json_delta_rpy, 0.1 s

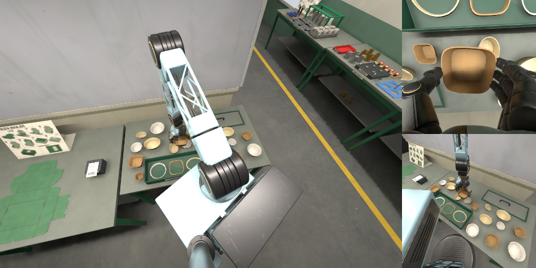R 567 -122 147, 1 1 -100, 59 81 2, 112, tips 0 -71 176, 30 63 178, 0 65 178, -30 63 178. Base. Camera -8 157 1185, 40 -35 -85, -66 -75 0

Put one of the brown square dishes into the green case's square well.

{"arm": {"position": {"x": -13.9, "y": 17.6, "z": 0.1}, "rotation": {"roll": 0.0, "pitch": -0.1, "yaw": 0.6}, "grip": 0.64}}
